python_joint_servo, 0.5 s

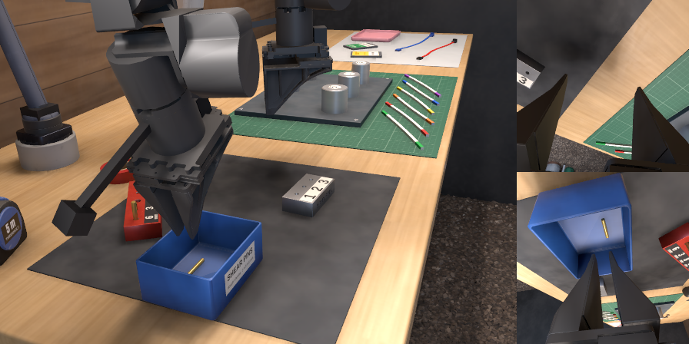R joints 14 28 80 68 67 -80, 447 -178 924, -3 39 -92, -100 -9 -1, 15. L joints 19 18 85 75 91 50, 364 159 961, 3 0 -100, -51 86 -1, 75. Camera 751 -533 1190, -47 78 -41, 87 50 -3
right.servo_j([0.242, 0.482, 1.398, 1.187, 1.176, -1.402])
right.gripper.move(0.015)
left.servo_j([0.339, 0.320, 1.490, 1.305, 1.581, 0.873])
left.gripper.move(0.075)

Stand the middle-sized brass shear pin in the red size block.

right.servo_j([0.287, 0.489, 1.559, 1.001, 1.231, -1.358])
